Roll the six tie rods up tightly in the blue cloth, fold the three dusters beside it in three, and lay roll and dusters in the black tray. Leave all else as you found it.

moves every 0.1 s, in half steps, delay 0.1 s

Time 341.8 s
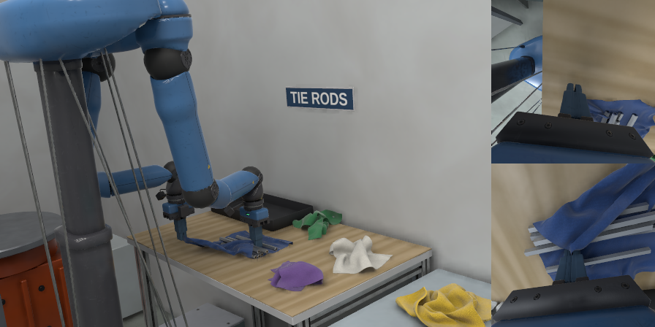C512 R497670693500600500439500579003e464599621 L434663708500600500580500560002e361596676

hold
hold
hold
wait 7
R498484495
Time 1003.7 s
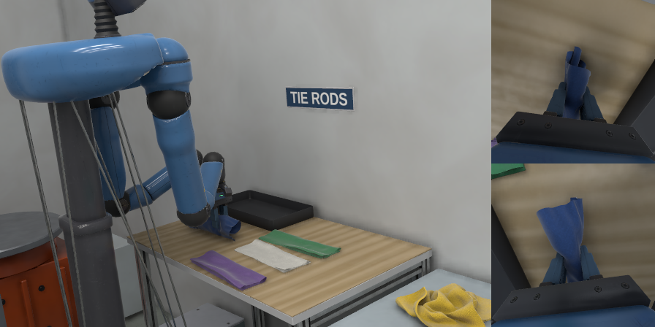C512 R466663736500600500424500434029e453624659 L445663760500600500576500565029e381628717

R511490514 L513490515
R511490514 L513490515
R513488515500504500500 L513492515
R512490512 L512494512501500498500
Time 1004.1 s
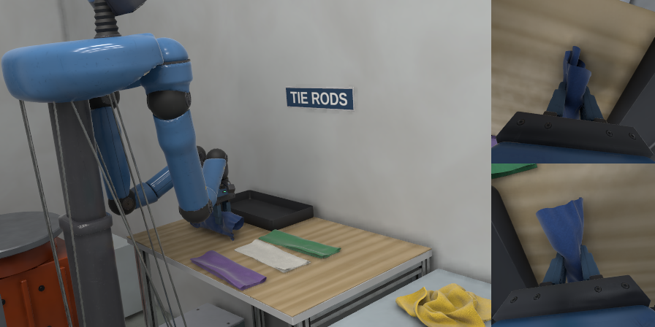C512 R468661740500600500424500435029e454623663 L448662763500600500576500565029e386628719

R506494507 L508496508
R501496503
L498498499502500501505
hold
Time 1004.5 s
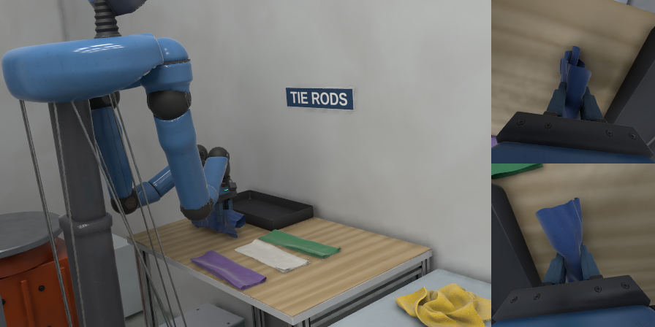C512 R470661741500600500424500435029e455622665 L450661765501600500576500565029e387628721

hold
hold
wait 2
R506496507504502495500 L505496504504500495500
R510492511508502492500 L510490511506500492500
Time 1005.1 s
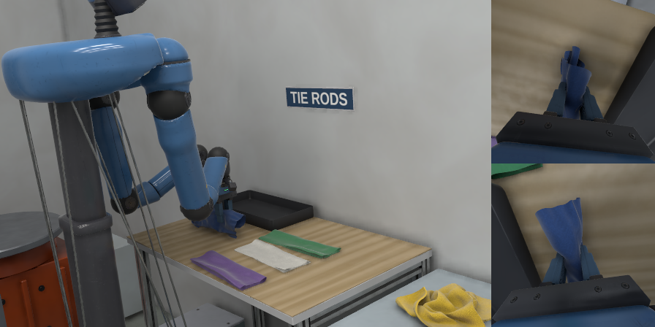C512 R470661741500600500424500435029e455622665 L450661765500600500576500565029e387628721

R513488515509502491500 L514486513506500492500
R515484515507502490500 L515484515506500492500
R514482517506502492500 L514482517506500492500
R514478517505504494500 L514478517506500492500
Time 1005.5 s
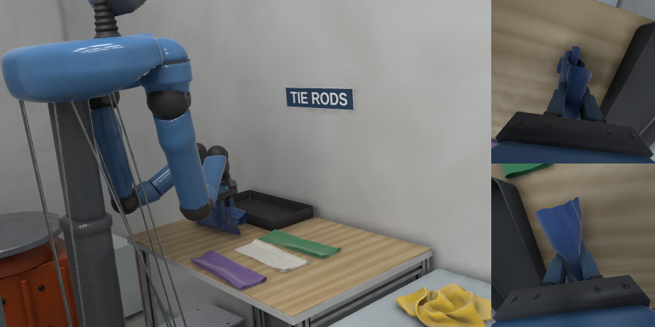C512 R472659744507600505424508436029e455622665 L452659768506600505576492564029e388628721

R514476517505504494500 L516476518506502492500
R516478518508502492500 L516476518508502492500
R517480521508502492500 L518480519507500494500
R519482522505502494505 L519484522505500494500
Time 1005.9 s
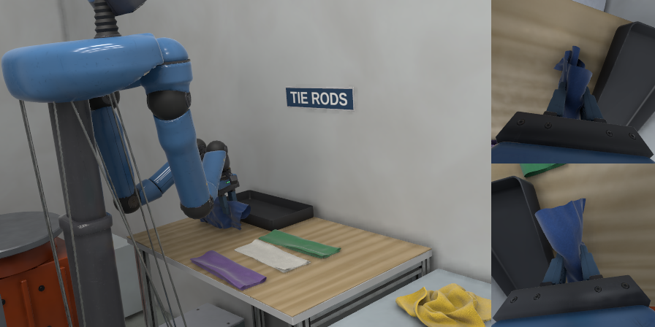C512 R476654748512599510424515437029e455621668 L456654772512599510576484563029e390628723

R522486525 L522486525
R525490527 L525488527
R525492527500504500500 L527492527500502500500
R525494528 L527494527
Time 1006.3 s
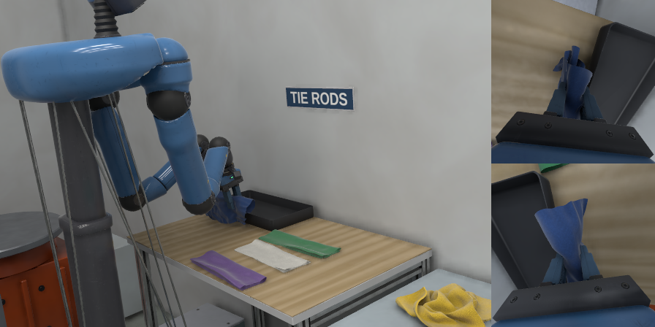C512 R481651753515598512424519438029e457619672 L461652778515598512576481562029e394627726

R525496528 L525496527
R525496527502502501500 L525496527
R525496527 L525496527
R525498527 L527498527
